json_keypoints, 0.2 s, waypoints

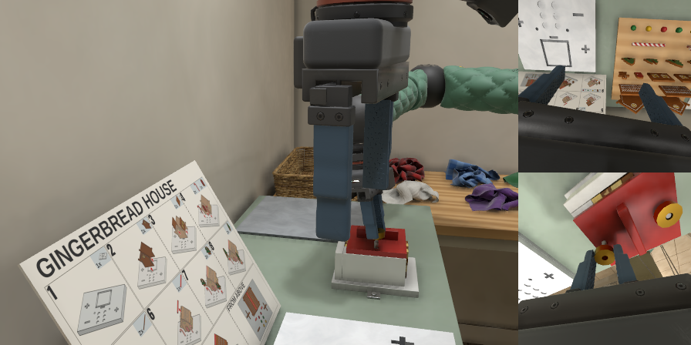R 611 112 118, -20 3 -98, -13 -99 0, 27. L 519 631 347, 0 0 -100, 0 100 0, 110. Base. Camera 436 969 453, 42 -87 -25, -90 -43 -2
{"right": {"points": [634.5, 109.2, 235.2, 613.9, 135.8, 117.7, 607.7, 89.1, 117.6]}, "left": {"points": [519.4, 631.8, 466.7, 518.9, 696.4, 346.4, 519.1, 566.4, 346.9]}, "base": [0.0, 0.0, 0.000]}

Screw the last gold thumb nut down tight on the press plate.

{"right": {"points": [634.7, 108.2, 225.2, 614.0, 130.2, 107.6, 608.8, 93.3, 107.5]}, "left": {"points": [519.2, 631.5, 466.9, 518.8, 696.3, 346.7, 519.0, 566.3, 347.0]}, "base": [0.0, 0.1, 0.001]}
